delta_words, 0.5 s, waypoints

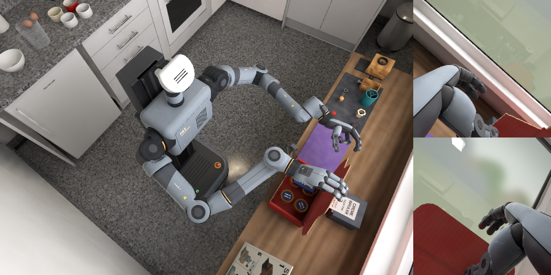R 379 889 210, 69 52 -50, 43 -85 -30, 70, tips 17 4 123, 28 90 125, 6 90 125, -16 91 121. L 513 987 402, 1 20 -98, -100 0 -1, 60, tips 16 -8 124, 27 -85 125, 6 -85 124, -13 -40 66. Base. Camera 1175, -6 90 43, 100 6 0

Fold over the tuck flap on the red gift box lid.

R near 1 tipaway 0 open 1t500500500i501502500m500501500r500500500 L left 2 down 6 near 18 tipnear 8 ccw 2 tipleft 4 close 1t500500500i500500500m500501500r500500500 B500500500
